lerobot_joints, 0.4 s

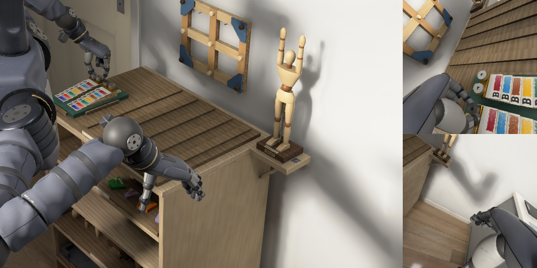R joints 107 108 -82 137 -83 73 -169, 341 -359 257, 0 0 -100, 94 34 0, 96, tips 15 -12 123, 21 106 124, 4 106 125, -13 107 122, -28 104 102. L joints 44 118 -85 102 -23 30 100, 288 581 76, 0 0 -100, -95 32 0, 7, tips 16 -31 124, 15 -62 125, 7 -45 63, -10 -42 56, -22 -42 51. Torso joints 644. Base. Camera 126 -1454 1109, 21 82 -53, 97 -23 4
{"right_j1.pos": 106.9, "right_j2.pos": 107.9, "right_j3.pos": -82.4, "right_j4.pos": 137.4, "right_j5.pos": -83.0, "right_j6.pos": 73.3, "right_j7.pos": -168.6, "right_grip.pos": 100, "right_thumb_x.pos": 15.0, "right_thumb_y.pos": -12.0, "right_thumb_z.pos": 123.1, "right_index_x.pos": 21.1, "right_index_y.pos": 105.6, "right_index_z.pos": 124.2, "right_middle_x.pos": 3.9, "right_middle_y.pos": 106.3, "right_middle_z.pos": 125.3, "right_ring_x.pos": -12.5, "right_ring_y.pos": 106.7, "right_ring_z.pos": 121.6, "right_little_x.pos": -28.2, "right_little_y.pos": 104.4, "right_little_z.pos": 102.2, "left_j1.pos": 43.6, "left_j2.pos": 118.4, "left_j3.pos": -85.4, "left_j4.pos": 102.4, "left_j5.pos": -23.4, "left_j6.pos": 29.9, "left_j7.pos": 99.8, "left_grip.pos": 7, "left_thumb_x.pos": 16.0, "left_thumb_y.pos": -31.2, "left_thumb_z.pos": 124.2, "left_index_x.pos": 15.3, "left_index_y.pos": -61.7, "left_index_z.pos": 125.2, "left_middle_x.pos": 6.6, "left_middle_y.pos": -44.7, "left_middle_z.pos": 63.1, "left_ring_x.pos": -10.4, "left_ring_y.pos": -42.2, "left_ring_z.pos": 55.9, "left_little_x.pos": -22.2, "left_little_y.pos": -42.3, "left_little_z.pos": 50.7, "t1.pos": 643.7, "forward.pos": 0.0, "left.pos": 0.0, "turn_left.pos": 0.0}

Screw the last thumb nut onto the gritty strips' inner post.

{"right_j1.pos": 106.9, "right_j2.pos": 107.8, "right_j3.pos": -82.6, "right_j4.pos": 137.3, "right_j5.pos": -83.1, "right_j6.pos": 73.2, "right_j7.pos": -168.6, "right_grip.pos": 100, "right_thumb_x.pos": 14.9, "right_thumb_y.pos": -12.0, "right_thumb_z.pos": 123.1, "right_index_x.pos": 21.1, "right_index_y.pos": 105.6, "right_index_z.pos": 124.3, "right_middle_x.pos": 3.9, "right_middle_y.pos": 106.3, "right_middle_z.pos": 125.3, "right_ring_x.pos": -12.6, "right_ring_y.pos": 106.7, "right_ring_z.pos": 121.6, "right_little_x.pos": -28.2, "right_little_y.pos": 104.3, "right_little_z.pos": 102.2, "left_j1.pos": 27.2, "left_j2.pos": 123.6, "left_j3.pos": -79.0, "left_j4.pos": 114.6, "left_j5.pos": -15.5, "left_j6.pos": 2.3, "left_j7.pos": 120.1, "left_grip.pos": 12, "left_thumb_x.pos": 15.9, "left_thumb_y.pos": -27.2, "left_thumb_z.pos": 124.6, "left_index_x.pos": 15.3, "left_index_y.pos": -65.4, "left_index_z.pos": 125.6, "left_middle_x.pos": 6.5, "left_middle_y.pos": -44.7, "left_middle_z.pos": 63.1, "left_ring_x.pos": -10.6, "left_ring_y.pos": -42.4, "left_ring_z.pos": 55.8, "left_little_x.pos": -21.8, "left_little_y.pos": -42.3, "left_little_z.pos": 50.5, "t1.pos": 643.8, "forward.pos": 0.0, "left.pos": -0.1, "turn_left.pos": 0.0}
